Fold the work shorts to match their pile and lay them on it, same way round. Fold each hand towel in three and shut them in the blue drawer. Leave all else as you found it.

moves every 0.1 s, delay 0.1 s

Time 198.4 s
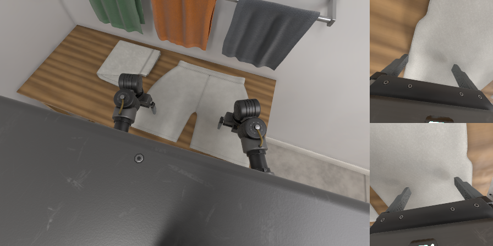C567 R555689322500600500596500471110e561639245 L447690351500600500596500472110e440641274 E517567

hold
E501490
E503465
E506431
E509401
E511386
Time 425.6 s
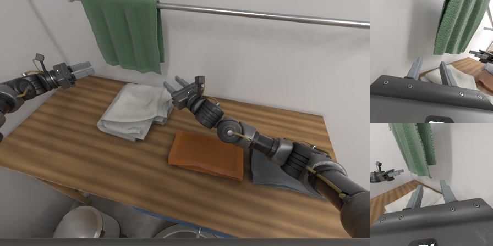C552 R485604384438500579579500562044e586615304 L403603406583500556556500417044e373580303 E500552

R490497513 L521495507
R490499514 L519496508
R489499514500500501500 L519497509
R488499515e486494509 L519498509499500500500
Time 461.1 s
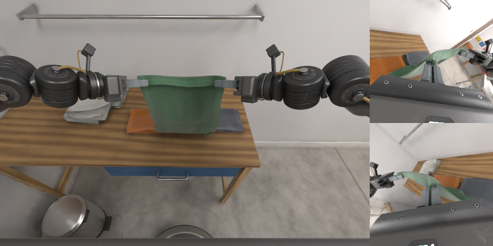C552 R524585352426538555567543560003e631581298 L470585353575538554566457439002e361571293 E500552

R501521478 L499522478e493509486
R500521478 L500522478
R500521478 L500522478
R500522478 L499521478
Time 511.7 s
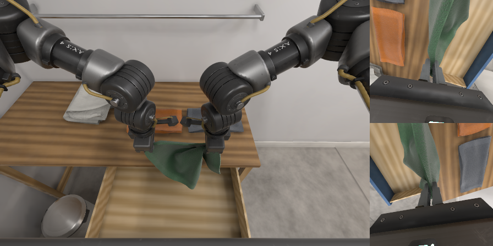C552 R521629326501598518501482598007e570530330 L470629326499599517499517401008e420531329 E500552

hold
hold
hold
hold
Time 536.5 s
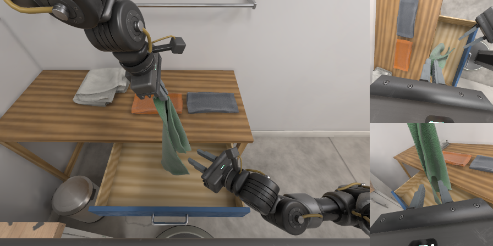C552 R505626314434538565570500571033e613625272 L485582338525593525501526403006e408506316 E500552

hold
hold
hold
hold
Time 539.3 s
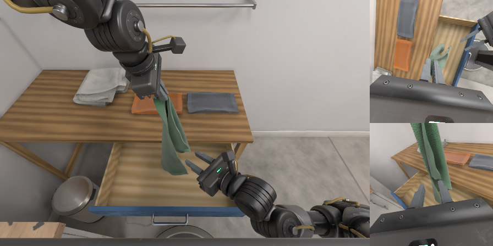C552 R505626313435538566571500570033e609629268 L485582338525593525501526403006e408506316 E500552

hold
hold
hold
hold
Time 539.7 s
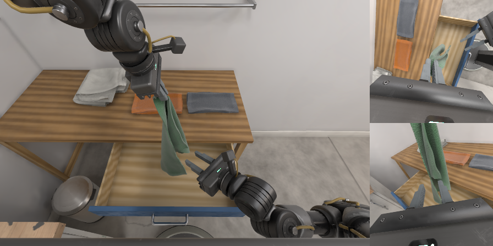C552 R505626313435538566571500570033e609629268 L485582338525593525501526403006e408506316 E500552

hold
hold
hold
hold
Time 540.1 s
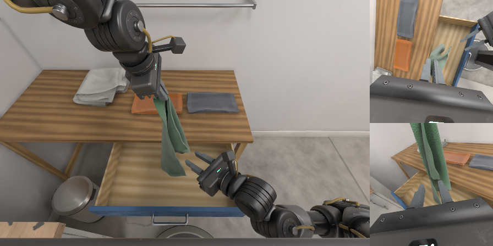C552 R505626313435538566571500570033e609629268 L485582338525593525501526403006e408506316 E500552

hold
hold
hold
hold
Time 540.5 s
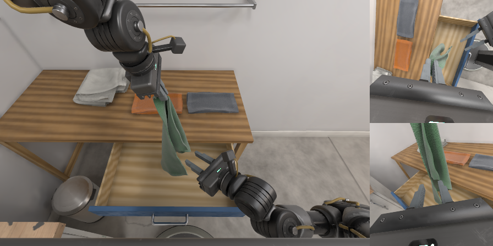C552 R505626313435538566571500570033e609629268 L485582338525593525501526403006e408506316 E500552

hold
hold
hold
hold
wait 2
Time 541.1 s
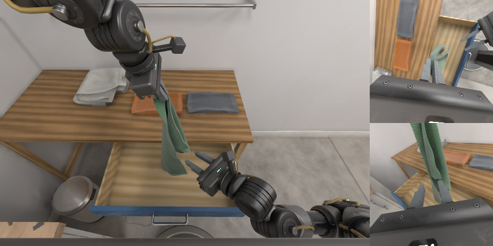C552 R505626313435538566571500570033e609629268 L485582338525593525501526403006e408506316 E500552

hold
hold
hold
hold
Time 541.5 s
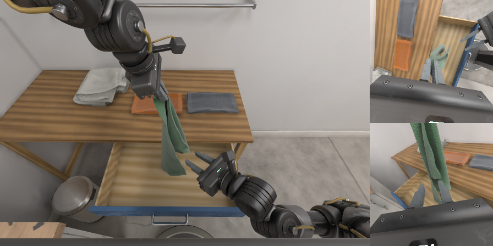C552 R505626313435538566571500570033e609629268 L485582338525593525501526403006e408506316 E500552

hold
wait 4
R499499502500497500500
R499499505500494499500
R501500509500490499500
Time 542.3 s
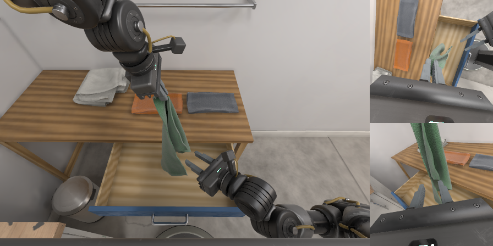C552 R504625314433538564570500572033e613624275 L485582338525593526501526403006e408506316 E500552

R503501510499486498497e537428558
R504502511498484498500
R504502510497483497500
R503502510498483497500
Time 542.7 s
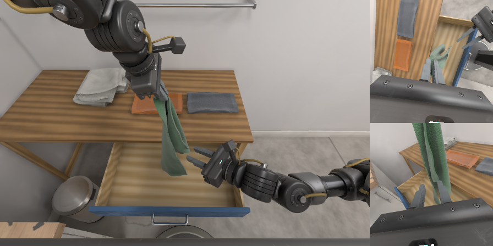C552 R505626318424539551556499583030e624597294 L485582338525593525501526403006e408506316 E500552

R503501509498484497500
R503501508498487498500
R503500506499490498500
R500502504499495499500
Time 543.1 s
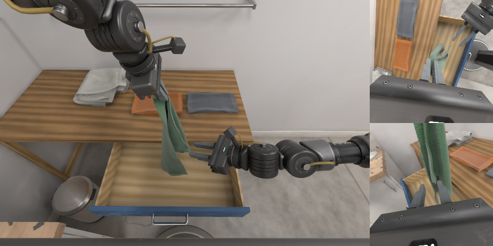C552 R506626322417543535538500592030e628583301 L485582338525593525501526403006e408506316 E500552

R496502503
R492504502
R489504503
R488505504
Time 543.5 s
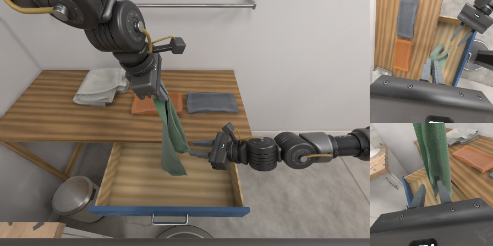C552 R504628323416544532536500593030e625583303 L485582338525593525501526403006e408506316 E500552

R489505505
R490506504
R489506503
R489506503
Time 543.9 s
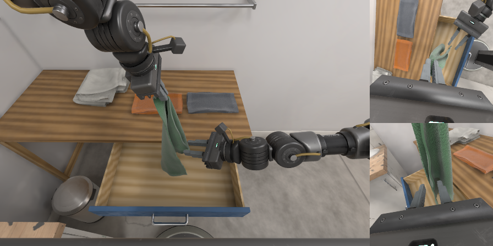C552 R500630325416544532536500593030e621586305 L485582338525593525501526403006e408506316 E500552

R489505504
R491504504
R494503502
R497502501e496500503
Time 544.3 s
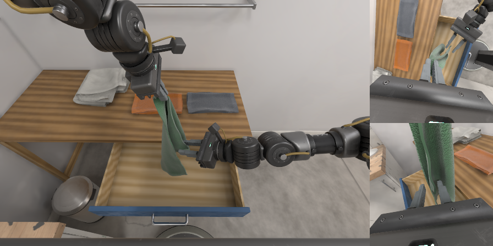C552 R496632326416544532536500593030e617588307 L485582338525593525501526403006e408506316 E500552

Re498498503
hold
hold
hold
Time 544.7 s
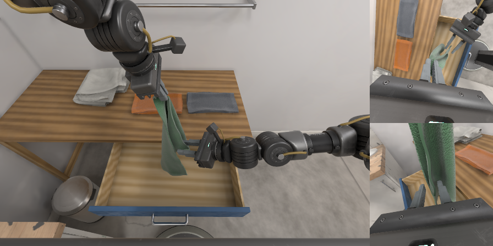C552 R495632326416544532536500593030e617587308 L485582338525593525501526403006e408505316 E500552

hold
hold
hold
R500500499500500500489
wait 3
R500499500500500500480
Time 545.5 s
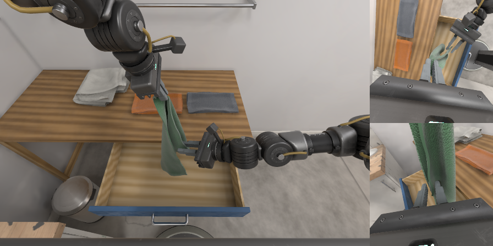C552 R495632326416544532536500593019e617587308 L485582338525593525501526403006e408505316 E500552

hold
hold
R500500500
hold
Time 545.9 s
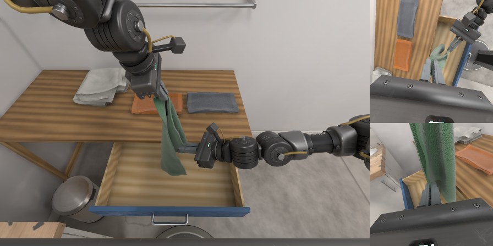C552 R495632326416544532536500593003e617587308 L485582338525593525501526403006e408505316 E500552

hold
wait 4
R505499501500498497500 L498499500
R511496502499497494500 L496499500499501501500
R517492505499496491500 L493499500
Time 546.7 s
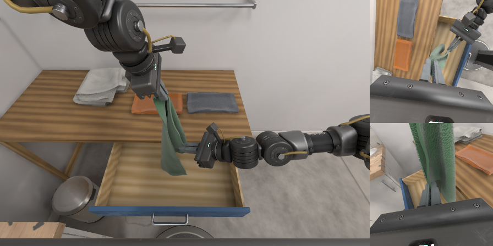C552 R497632327417546531535499594003e618584309 L485582338525593525501526403006e407505316 E500552

R521490506498495488500 L491499500499501501500e495498497
R523488506498495486500 L490499500499501501500e494497496
R522485506498495485500 L490499500499501502500
R521483506498495485500 L490499500499500502500
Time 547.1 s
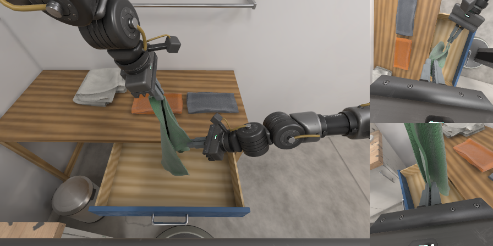C552 R505628329423559525529496596003e620567313 L482582338524594523499524403006e405505315 E500552

R520480506498495485500 L490498501499500502500
R519478506499495485500 L490498501498499502500
R518476506499495485500e488446507 L490499501
R515474506499496485500 L489499500499500502500
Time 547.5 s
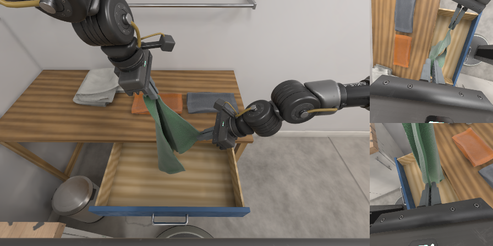C552 R513619331435574519521493597003e617547316 L478581339521595522499522402006e403505314 E500552

R513472506500496485500 L489499500499500502500
R510469506500496485500 L489498500
R509468506501496485500 L490498500499499502500
R507467506501496485500 L490498500499500502500
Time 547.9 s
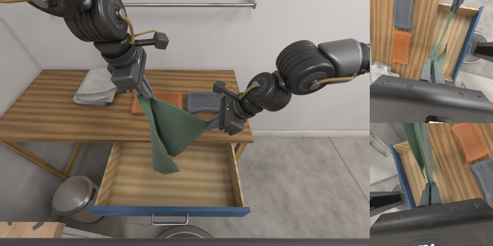C552 R518608334450585516515490598003e610527317 L473580339519596521499521402006e400504312 E500552

R505466506501496485500 L490499500498500502500
R503466506501496485500e469454496 L490499501
R500466506501497485500e467455494 L490499501499499502500
R497466506502497486500e466459493 L490499500499499502500
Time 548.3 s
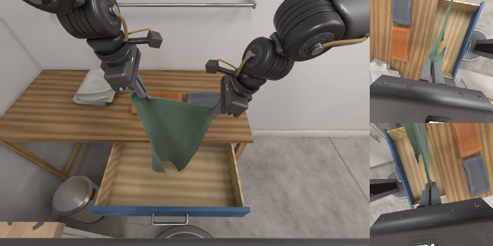C552 R520594336468593515507486599003e599509315 L469580339517597519499519402006e398504311 E500552

R496466506502497487500e466464491 L490499500499500502500
R496471505501497489500 L492498501499500501500
R496478503501498491500 L494499500499500501500
R498488502
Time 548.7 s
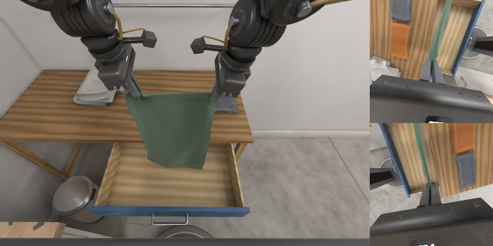C552 R519582339484597516501484599003e587497312 L466580340515597517499517402006e397504311 E500552

hold
hold
hold
hold
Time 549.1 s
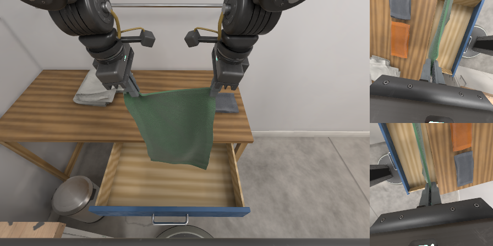C552 R518580339486598517500483599003e586496311 L465580339514598517499517401006e397504310 E500552

hold
hold
hold
hold
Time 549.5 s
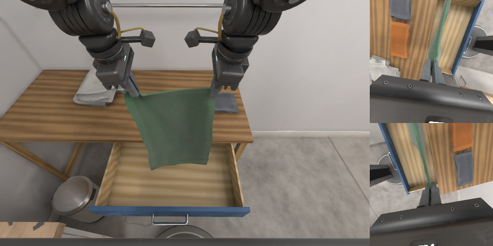C552 R518580339486598517500483599003e586496311 L465580339515598517499517401006e397504310 E500552

hold
hold
hold
hold
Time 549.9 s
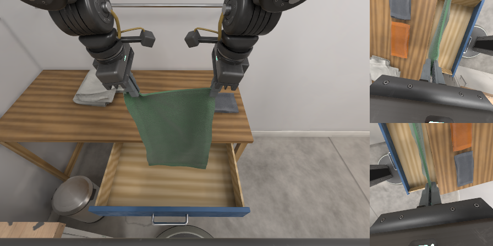C552 R518580339486598517500483599003e586496311 L465580339514598517499517401006e397504310 E500552

hold
hold
hold
hold
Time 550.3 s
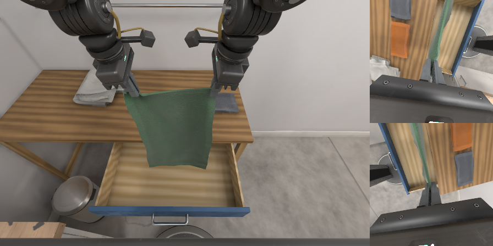C552 R518580339486598517500483599003e586496311 L465580339514598517499517401006e397504310 E500552

hold
hold
hold
hold
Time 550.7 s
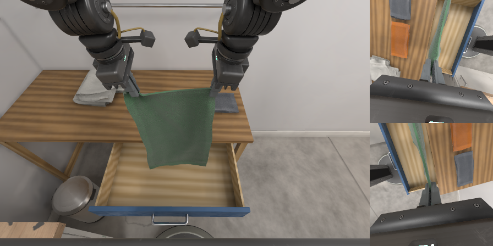C552 R518580339486598517500483599003e586496311 L465580339514598517499517401006e397504310 E500552

hold
hold
hold
hold
